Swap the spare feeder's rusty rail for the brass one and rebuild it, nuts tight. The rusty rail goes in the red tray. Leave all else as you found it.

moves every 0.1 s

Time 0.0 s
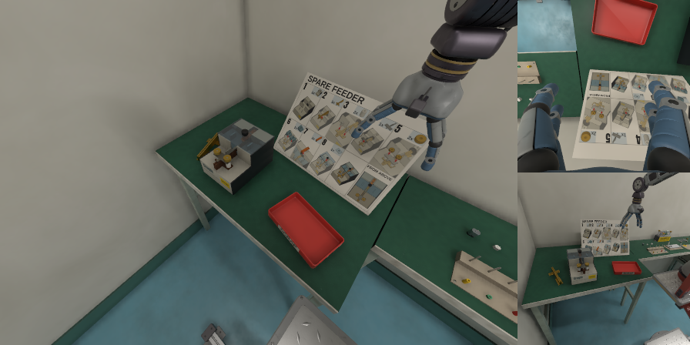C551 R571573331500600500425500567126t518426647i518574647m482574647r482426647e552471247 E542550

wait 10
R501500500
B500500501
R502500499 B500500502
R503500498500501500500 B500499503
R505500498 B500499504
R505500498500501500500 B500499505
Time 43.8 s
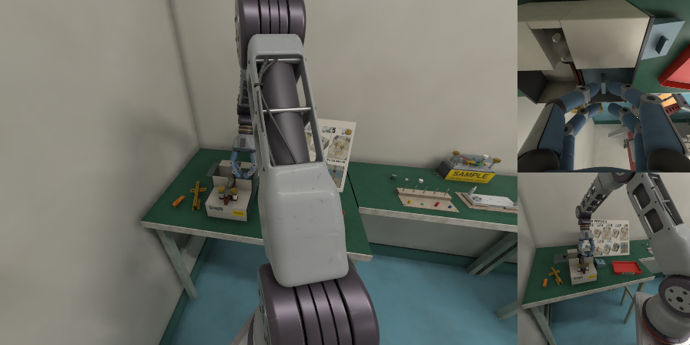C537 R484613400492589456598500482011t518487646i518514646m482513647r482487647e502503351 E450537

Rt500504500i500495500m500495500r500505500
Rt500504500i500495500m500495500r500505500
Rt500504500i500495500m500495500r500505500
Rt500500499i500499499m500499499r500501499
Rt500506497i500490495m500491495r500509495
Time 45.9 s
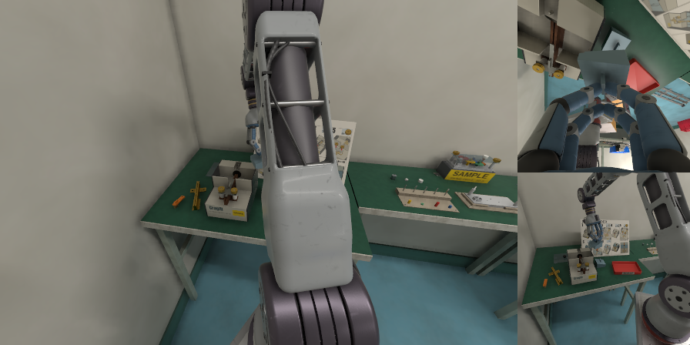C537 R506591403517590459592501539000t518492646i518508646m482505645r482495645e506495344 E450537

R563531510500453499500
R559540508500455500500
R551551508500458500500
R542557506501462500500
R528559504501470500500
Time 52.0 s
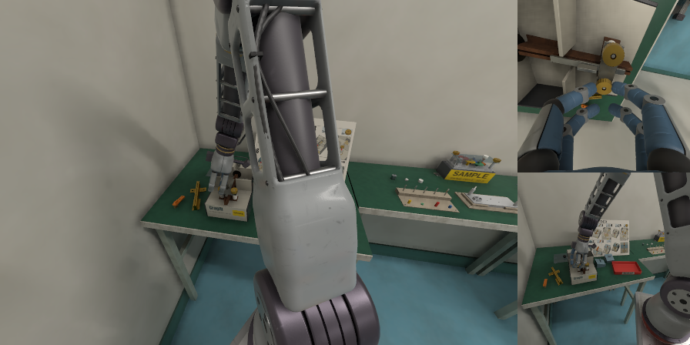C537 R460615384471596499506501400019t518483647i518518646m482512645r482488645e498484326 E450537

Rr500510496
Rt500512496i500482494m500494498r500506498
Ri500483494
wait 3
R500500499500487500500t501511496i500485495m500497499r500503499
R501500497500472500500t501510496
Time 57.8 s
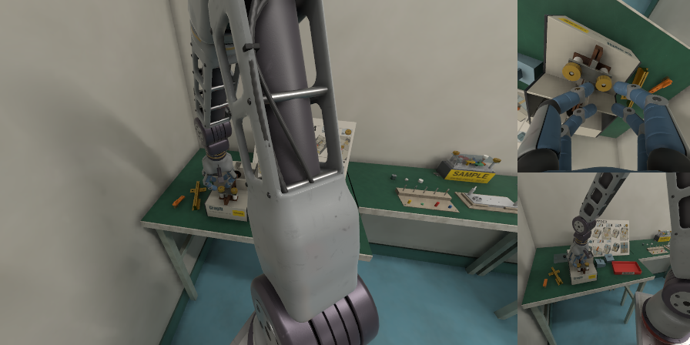C537 R463613388493596529403500477027t518479646i518522647m482520646r482480646e495480317 E450537

R503500501500529500500r500498501
R503500500500533500500
R504500499500538500500m500501500r500499500
R505500499500543500500
R505500499500549500500
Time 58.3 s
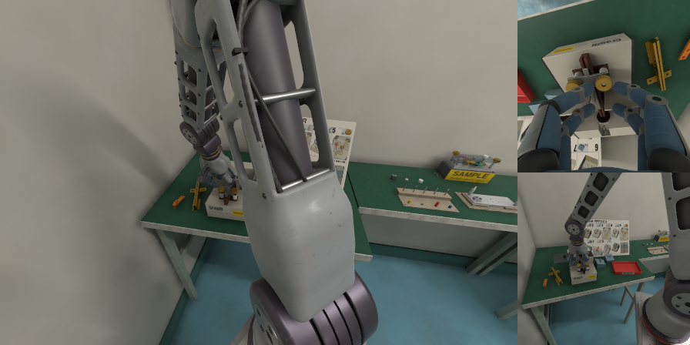C537 R466613388512596527409500541027t518479646i518522647m482521646r482479647e491482317 E450537

R505500497500556500500
R504501496500561500500
R503500495500562500500
R502500494500562500500
R501500494500562500500
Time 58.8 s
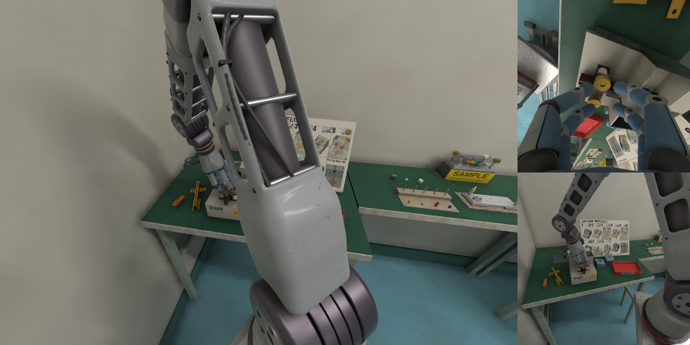C537 R468613385528596503492499600027t518479646i518522647m482521646r482479647e485487324 E450537

R500501494500562500500
R498500494500561500500
R496500495500561500500
R496501495500562500500
R495501496500562501500
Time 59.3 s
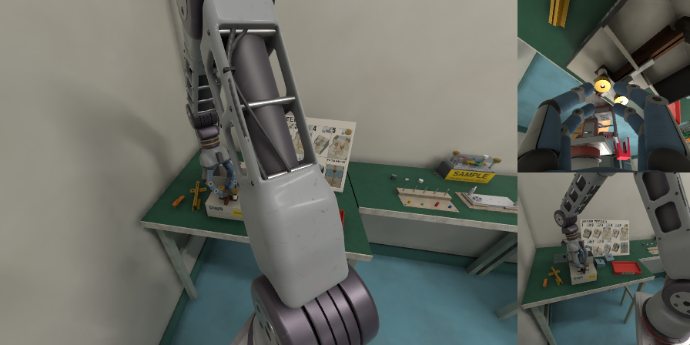C537 R466614381515596476585499552027t518479646i518522647m482521646r482479647e487491332 E450537

R494500498500561501500
R494500499500561500500
R494500500500562500500
R494499501500562501500
R495500503500561501500
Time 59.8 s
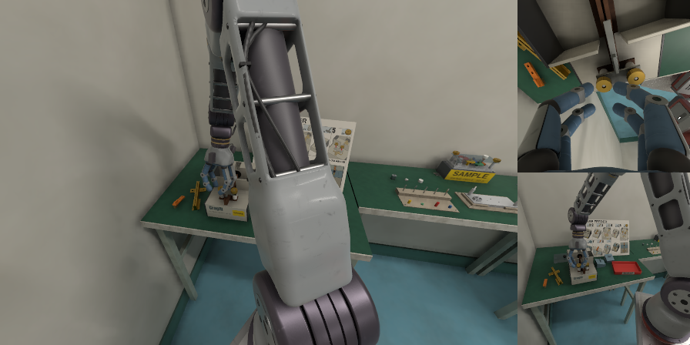C537 R462614381485596476586501448027t518479646i518522646m482521646r482479647e494489332 E450537

R496500504500561500500
R496500505500561500500
R498503505500554501500
R499506504500543501500
R500505502500526500500
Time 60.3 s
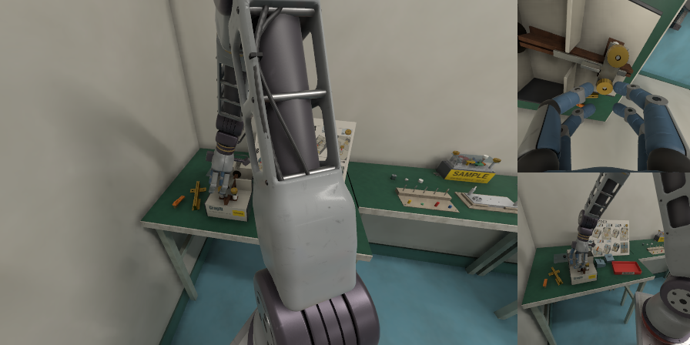C537 R461615384471596497511501401027t518479646i518522646m482521646r482479647e498485326 E450537

R499502501500511500500
hold
hold
R500500498500498500500i500499500m500499500r500501500
R500500498500497500500t500504500i500496500m500496500r500504500
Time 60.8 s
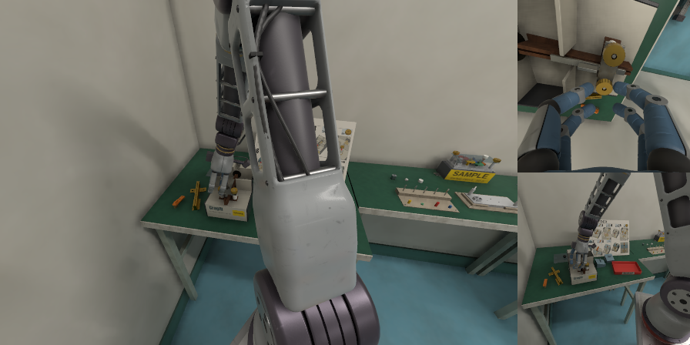C537 R460615384471596499508501400026t518479646i518521646m482521646r482479646e498484326 E450537

R500500498500496500500i500495500m500495500r500505500
R500500499500494500500t500504500m500495500r500505500
R501500498500483500500t500501499m500498499r500502499
R501500497500471500500t500505498i500492497m500493497r500507497
R502500496500456500500t500510497i500486495m500488495r500512495
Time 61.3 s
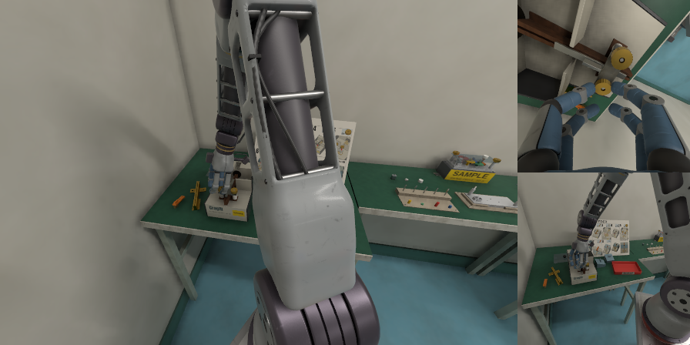C537 R461615383473596490538501407019t518482646i518517646m482513645r482487645e498485328 E450537

R503500495500444499500t500511496i500484494m500487495r500513495
R504500496500439499500t500512496i500484494m500490496r500510496
R505500497500438500500m500494498r500506498
R506500498500438500500
R506500499500437500500
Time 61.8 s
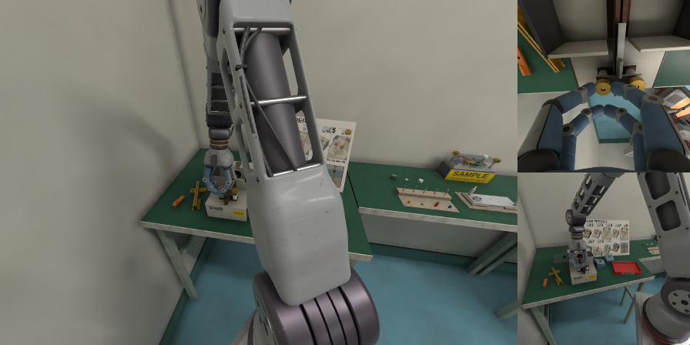C537 R464615380496596472599501490018t518483646i518517646m482506643r482494643e492490334 E450537

R506500500500437499500
R506500502500438499500
R506500503500438500500
R505500504500437500500
R504499505500437500500
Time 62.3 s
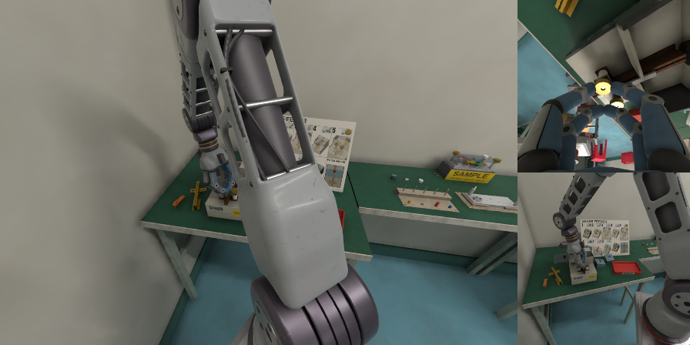C537 R468615382524596485553500585018t518483646i518517646m482506643r482494643e486491331 E450537

R503500506500438499500
R501500506500438500500
R500500506500438500500
R499499506500438500500
R498500505501438500500
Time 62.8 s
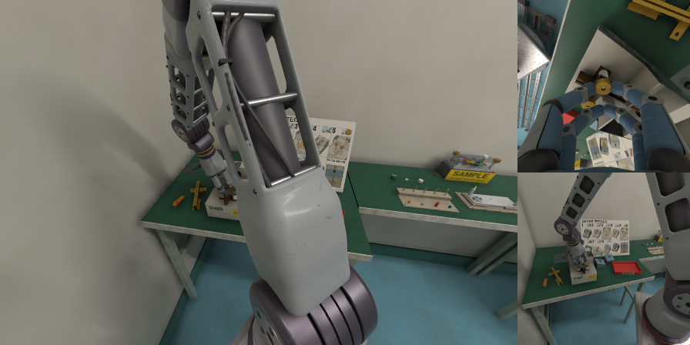C537 R468615386524596515449500586018t518483646i518517646m482506643r482494643e485486323 E450537

R496500504501439500500
R496500503500441500500
R496500502500448500500
R497500501500456500500
R496500501500461500500
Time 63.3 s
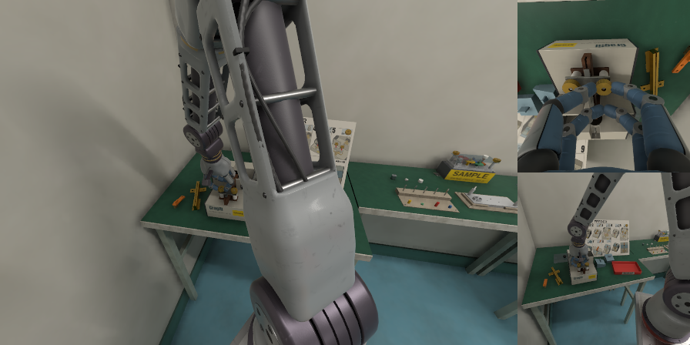C537 R465615388503596529401500511018t518483646i518517646m482506643r482494643e491482318 E450537

R497500501500465500500
R497500500500469500500
R498500499500471500500
R497500499500472500500i501483493
R497500499500472500500
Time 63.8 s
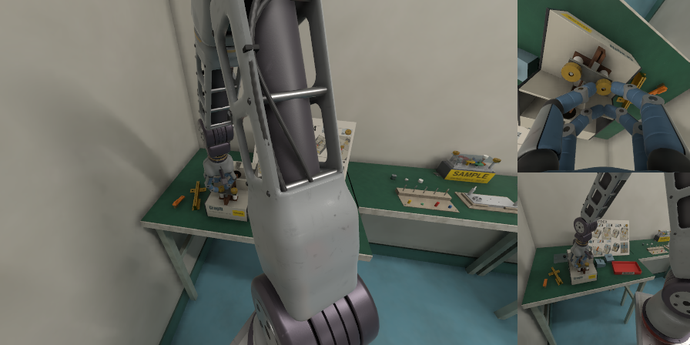C537 R463615388488596527409500458018t518483646i518517646m482506643r482494643e495481318 E450537

R498500499500471500500
R498500498500470500500
R498500498500470500500
R498500498500470500500
R498500497500468500500
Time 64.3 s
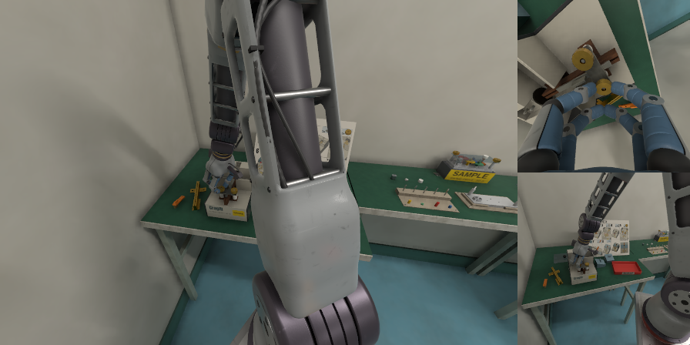C537 R461615386476596517441500419018t518483646i518517646m482506643r482494643e497481320 E450537

R498500497500466500500
R499500498500475500500
R499500499500488500500
hold
R500500500
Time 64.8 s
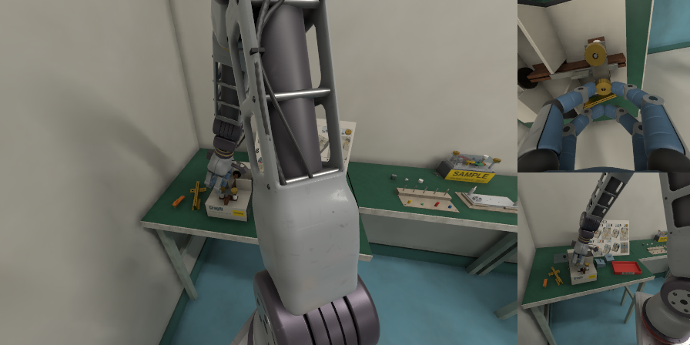C537 R461615385472596510467500406018t518483646i518517646m482506643r482494643e498482322 E450537

Rt500509497i501486495m500496498r500505498
R500500500500503500500t500504499i500494498m500498499r500502499
R500499501500508500500t500499500i500500501m500501500r500499500
R501498502500519500500i500501500
R502496503500531500500t500499500m500501500r500499500
R502496503500535500500i500501499m500501500r500499500
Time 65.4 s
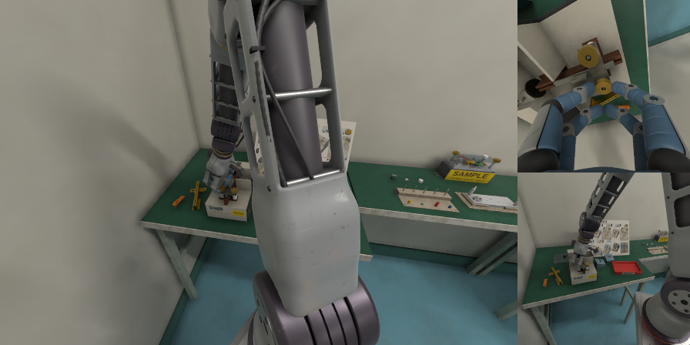C537 R461614386476596516444500417022t518481647i518519647m482508643r482492643e498481320 E450537

R502497502500532500500t500498499i500502499m500502500r500498500
R502500502500529500500t500497500i500503500m500503500r500497500
R503499502500529500500t500498500i500502500m500508502r500492502
R502499502500529500500m500509502r500491502
R503499501500529500500m500508502r500492502
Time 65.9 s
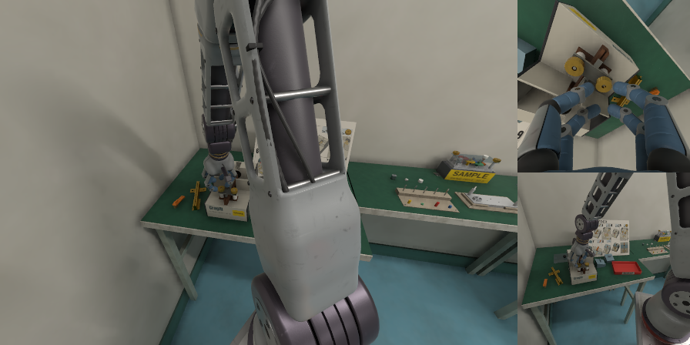C537 R463613388487596526410500457027t518479646i518522646m482515644r482486644e496480317 E450537

R503500501500529500500m500506502r500494502
R503500501500529500500
R503500501500531500500m500503501r500497501
R503500500500536500500
R504501499500540500500
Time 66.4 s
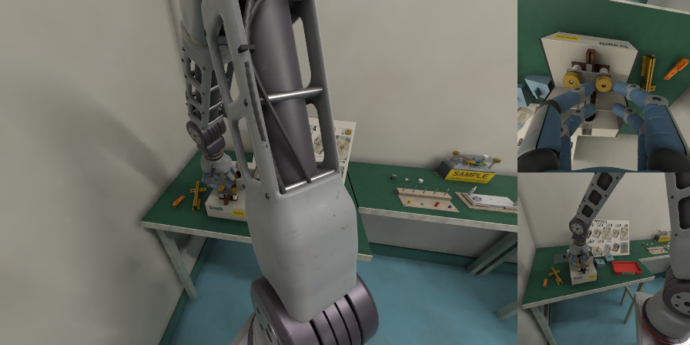C537 R465613388502596529400499510027t518479646i518522646m482521646r482479646e492481317 E450537

R504501498500544500500
R505500498500552500500
R505499497500559500500
R504500496500562500500
R503500494500562500500
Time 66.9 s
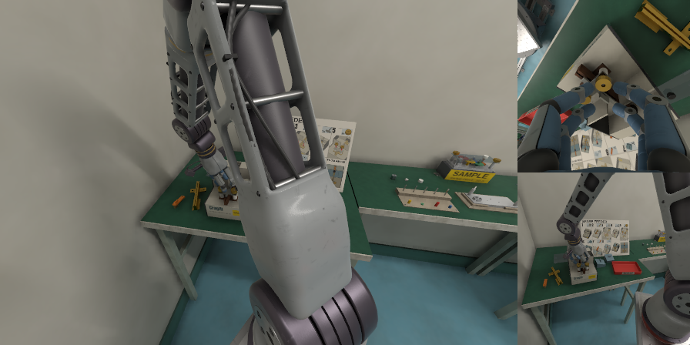C537 R467613387522596518439499580027t518479646i518522646m482521646r482479646e487485321 E450537

R502501493500562500500
R501501494500562500500
R499501494500561500500
R497500494500561500500
R496499495500562500500
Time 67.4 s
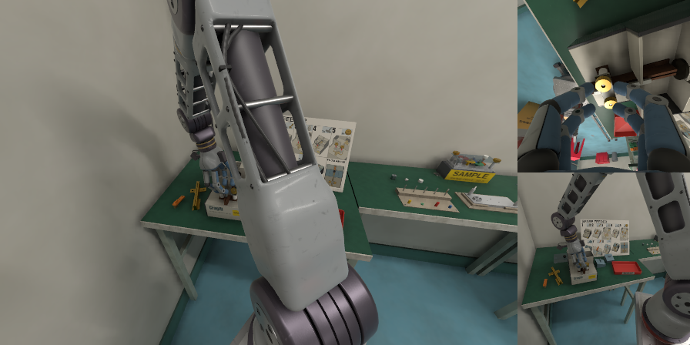C537 R468614382525596486552499585027t518479646i518522646m482521646r482479646e485490330 E450537

R496500496500562501500
R495500497500561501500
R494500498500561501500
R493500500500562500500
R494500501500562500500
